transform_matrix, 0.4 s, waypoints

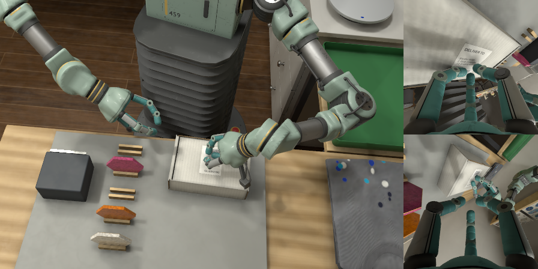R 447 21 970, 1 86 -50, -17 50 85, 24, tips 0 -20 147, 17 10 147, -17 10 146. L 434 187 893, -7 -55 -83, 94 -31 13, 11, tips 0 13 146, 6 -14 145, -11 -7 147. Camera 949 272 1854, -51 -12 -85, -31 95 6
right matrix: -0.985 -0.173 0.015 0.447 -0.074 0.497 0.865 0.021 -0.157 0.851 -0.502 0.970; gripper: 0.024; thumb: 0.000 -0.020 0.147; index: 0.017 0.010 0.147; middle: -0.017 0.010 0.146
left matrix: 0.326 0.943 -0.069 0.434 0.774 -0.308 -0.553 0.187 -0.542 0.127 -0.831 0.893; gripper: 0.011; thumb: 0.000 0.013 0.146; index: 0.006 -0.014 0.145; middle: -0.011 -0.007 0.147

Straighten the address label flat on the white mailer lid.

right matrix: -0.985 -0.171 0.015 0.447 -0.072 0.497 0.865 0.020 -0.155 0.851 -0.502 0.970; thumb: 0.000 -0.020 0.146; middle: -0.017 0.010 0.147
left matrix: 0.324 0.943 -0.075 0.432 0.772 -0.309 -0.555 0.184 -0.547 0.122 -0.828 0.886; gripper: 0.020; thumb: 0.000 0.014 0.146; index: 0.025 -0.014 0.152
